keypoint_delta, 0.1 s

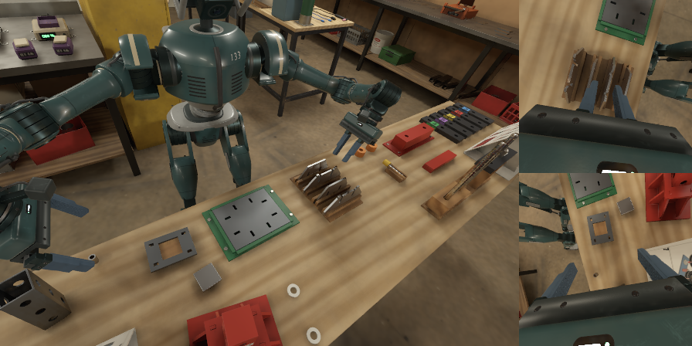R -282 440 231, 42 87 24, 48 1 -88, 110. L 309 495 581, -37 88 -28, -59 1 81, 28. Base. Camera 651, 7 72 69, 99 -10 0

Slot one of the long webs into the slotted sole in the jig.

R500500500 L501517504501501506498502504
